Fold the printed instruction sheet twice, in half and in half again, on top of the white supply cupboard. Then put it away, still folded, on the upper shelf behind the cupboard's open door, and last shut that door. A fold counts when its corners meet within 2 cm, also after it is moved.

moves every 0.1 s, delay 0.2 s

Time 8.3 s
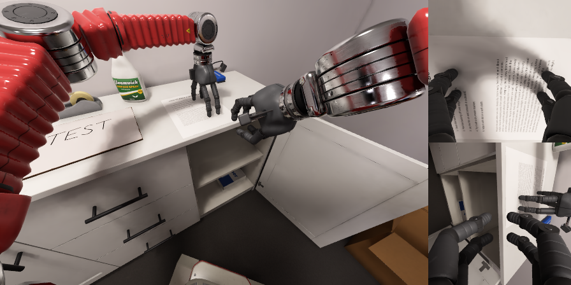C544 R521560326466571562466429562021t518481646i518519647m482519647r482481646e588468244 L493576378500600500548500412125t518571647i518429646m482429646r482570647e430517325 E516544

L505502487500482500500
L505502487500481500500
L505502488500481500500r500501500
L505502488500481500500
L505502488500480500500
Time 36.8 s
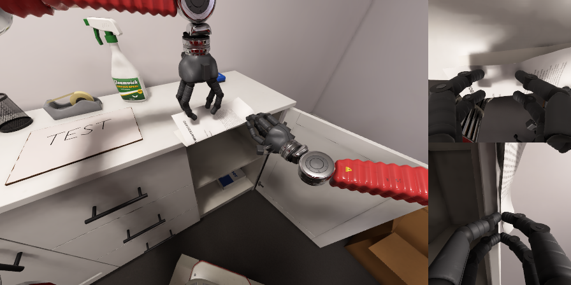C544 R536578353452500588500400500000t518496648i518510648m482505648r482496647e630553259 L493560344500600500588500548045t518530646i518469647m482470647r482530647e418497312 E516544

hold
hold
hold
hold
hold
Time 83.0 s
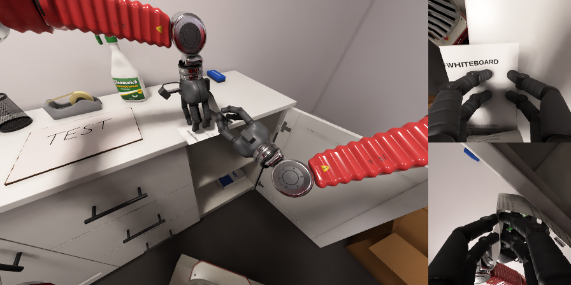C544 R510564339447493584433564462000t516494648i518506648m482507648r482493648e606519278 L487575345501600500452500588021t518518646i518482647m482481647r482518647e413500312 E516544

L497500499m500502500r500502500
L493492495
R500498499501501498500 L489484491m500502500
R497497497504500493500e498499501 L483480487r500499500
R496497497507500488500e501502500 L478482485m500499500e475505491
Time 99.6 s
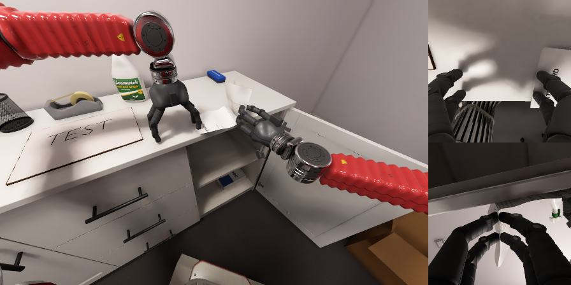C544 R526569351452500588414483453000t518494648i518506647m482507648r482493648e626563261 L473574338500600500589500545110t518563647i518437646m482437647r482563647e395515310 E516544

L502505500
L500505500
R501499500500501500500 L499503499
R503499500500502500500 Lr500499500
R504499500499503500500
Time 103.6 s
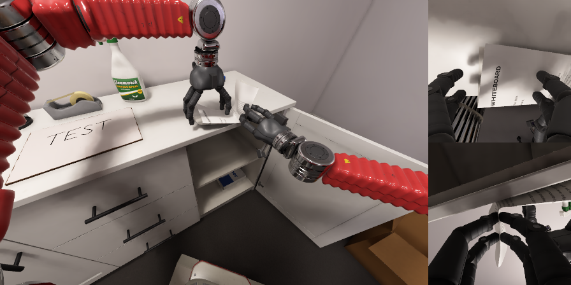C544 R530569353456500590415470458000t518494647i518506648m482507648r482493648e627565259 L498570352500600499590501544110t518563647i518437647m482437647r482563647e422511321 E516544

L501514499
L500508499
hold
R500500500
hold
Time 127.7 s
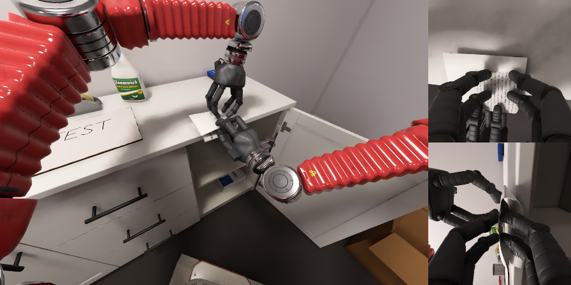C544 R509572339452500588499600500005t518489645i518510646m482509645r482490645e607528280 L508570354480597490587522543025t518520647i518480647m482480647r482521647e446511323 E516544

R506499489i500508500m500502500r500498500 L500501500r500503501
R508498486499500499500t500502500i500505501r500501500 Lr500501500
R511494485495500497500t500501500i500499500m500499500 Lr500499500
R513491485490500494500i500496500 L499499499
R511489490487500492500e506455480 L499501499502500497500r500498499
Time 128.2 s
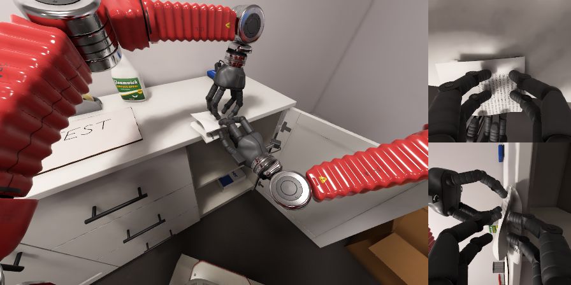C544 R512572334452502588501600498025t519482647i518523647m482519647r482481647e611526276 L508571354480597490587522543025t518521647i518480647m482480647r482525648e446511323 E516544

R508487496485500492500 L498502498504500493500r500497499
R506486500485500492500 L497502498505500490500r500497499
R506486500486500492500 L498502498506500488500r500497499
R506486500486500492500 L498502498506500488500
R506486501485500492500e483454474 L497502499506500488500
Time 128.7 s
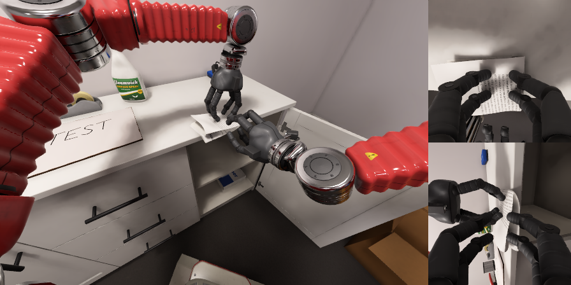C544 R518566331454530583515595474020t519482647i518518646m482518647r482482647e611501264 L507572354491600496589510544025t518521647i518480647m482479647r482522647e436512323 E516544

R506486501485501492500e480457474 L498502499504500491500
R505487501486501492500e476461476 L499502499502500494500
R503491500492500496500e483476485 L500503499
Re493491494
L500502499r500499500
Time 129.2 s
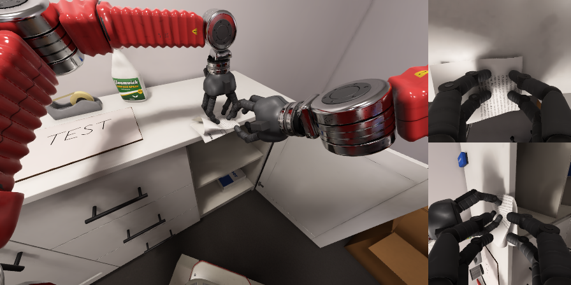C544 R521560331460556572527583451020t519482647i518518646m482518647r482482647e601480252 L507574354508600503589491544025t518521647i518480647m482479647r482521646e426513322 E516544

hold
hold
L500501500
Lr500498500
hold
L500501500501499500500
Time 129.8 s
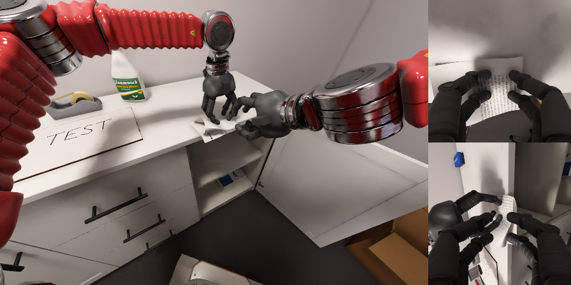C544 R521560331460557572527582450020t519482647i518518646m482518647r482482647e601480251 L507574354508600503589491544025t518521647i518480647m482479647r482521647e426514323 E516544

L499501501501496500500
L498501502500492501500
L497501503500487501500
L497501504500484500500
L496501505500483500500e500495498
L495501505500483501500i500499500
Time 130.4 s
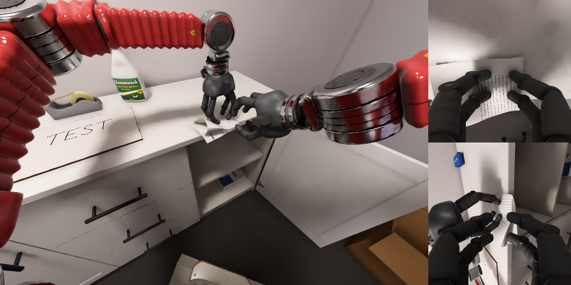C544 R521560331460557572527582450020t519482647i518518646m482518647r482482647e601480252 L506574355507600505582491557025t518521647i518480647m482479647r482520647e426513322 E516544

L495500505500482501500m500501500
L496500504500484500500r500500499
L497500502500490500500r500501500
Lr500501500
L499500500
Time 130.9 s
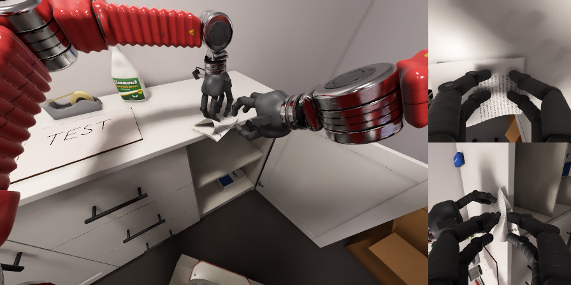C544 R521560331460557572527582450020t519482647i518518646m482518647r482482647e601480251 L505574357506600506562492578025t518521647i518480646m482479647r482520646e426511321 E516544

Lt500499499m500501500
L499500500500499501500
L498500501500494501500
L497500502500488501500
L495500503500485500500
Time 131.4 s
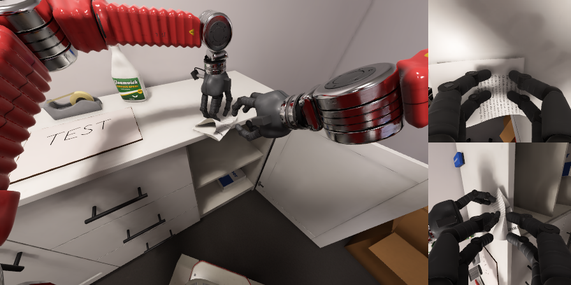C544 R521560331460557572527582450020t519482647i518518646m482518647r482482647e601480251 L504574357505600506559492580025t518520646i518480646m482479647r482520646e426511321 E516544

L495500503500482500500m500501500
L495500502500481501500t501500500
L496500500500481501500t501500501
L496500500500480501500
L496500500500480500500m500501500
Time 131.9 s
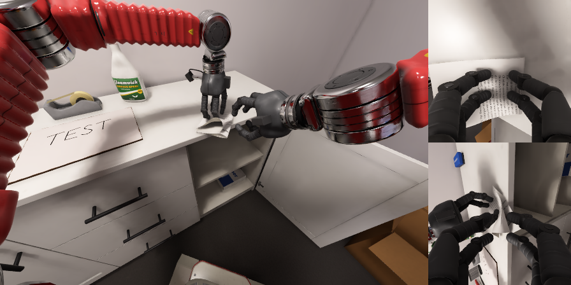C544 R521560331460557572527582450020t519482647i518518646m482518647r482482647e601480251 L502574359503600507532492594025t519520646i518480646m482480646r482520646e426510321 E516544

L496500499500481500500e502494498
L496500499500481501500
L496500498500481501500t499499500
L496500498500480500500
L496500498499480500500
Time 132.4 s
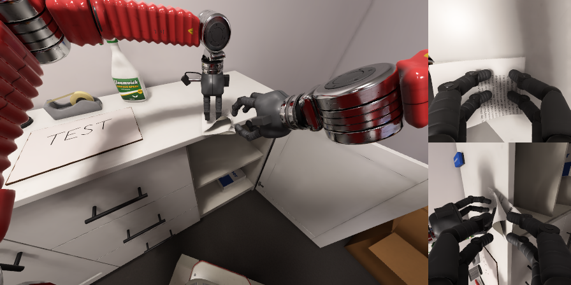C544 R521560331460557572527582450020t519482647i518518646m482518647r482482647e601480252 L500575359500600508497492600025t519521647i518480646m482480646r482520646e426507320 E516544

L497500498499481501500t500499499m500500501
L497500498500483501500m500499501
L497500498500486501500
L498500499500491500500
hold
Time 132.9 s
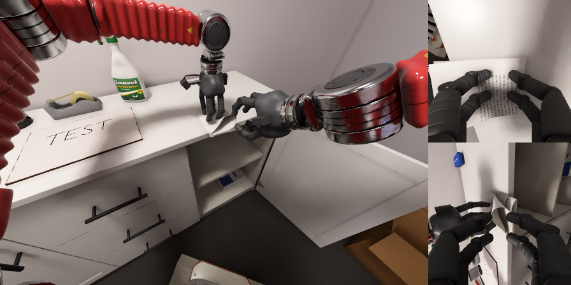C544 R521560331460557572527582450020t519482647i518518646m482518647r482482647e601480252 L499575358498600507464493593025t518520646i518480646m482480647r482520646e426506319 E516544

hold
R499496506506500503500e520524512 L499500499500500501500
R498493514512500506500e537546521 Lm500499500
R501493518515500508500
R499492517515500509500
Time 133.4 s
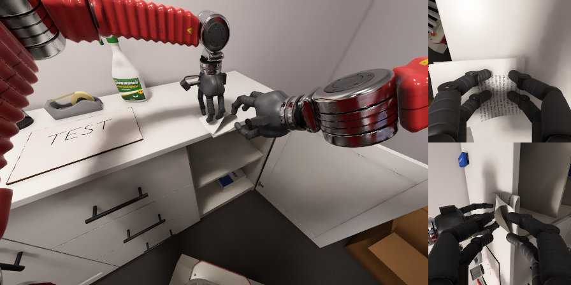C544 R521559334458549576524587457020t519482647i518518646m482518647r482482647e608489256 L498575358498600506459493591025t518520646i518479646m482480647r482520646e426505319 E516544

R495493517514500508500
R494496519513500507500
R492499519512500506500
R491502516509500505500 Lm500498501
R493506510503500502500 Lt500500501i500501500
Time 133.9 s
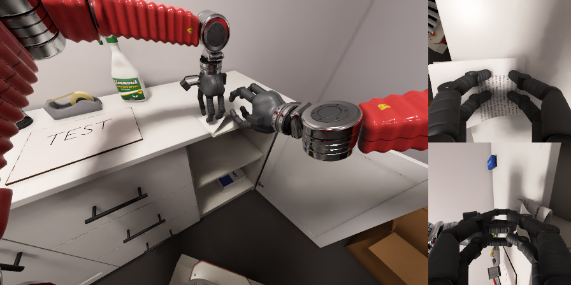C544 R518556345453522585511597480020t519482647i518518646m482518647r482482647e616512266 L498575358498600506459493591025t518520646i518479646m482480646r482520646e426505319 E516544

R497509503498500499500
R501509498492500496500
R502509495488500493500
R501509495486500492500 Lt500501499
R502509495487500493500
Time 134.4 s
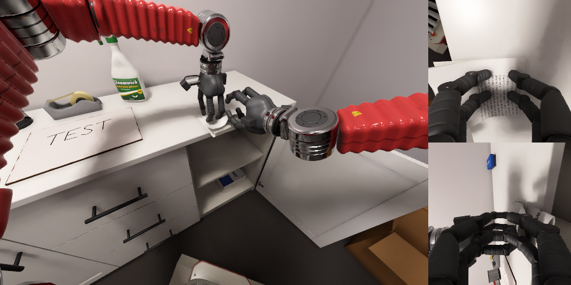C544 R517562347454530584515595474020t519482647i518518646m482518646r482482647e613510268 L498575358498600506459493591024t518520647i518480646m482480647r482520646e426505319 E516544

R502505497492500495500
Li500499500m500497501
R499499499499500500500
hold
hold
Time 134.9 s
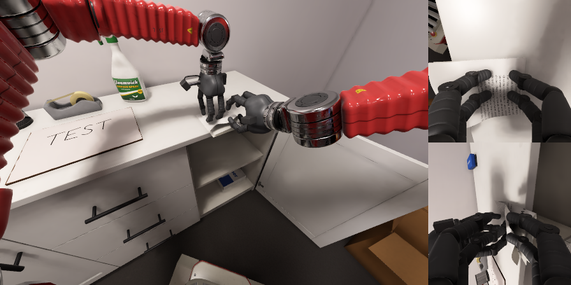C544 R518565346457544579521590462020t519482647i518518646m482518646r482482647e608500266 L498575358498600506459493591025t518521646i518480646m482480647r482520646e426505319 E516544

hold
R503500501498500499500 Li500500501
R506501502496500498500
R506503503494500496500
R506505503492500495500
R505507502491500495500
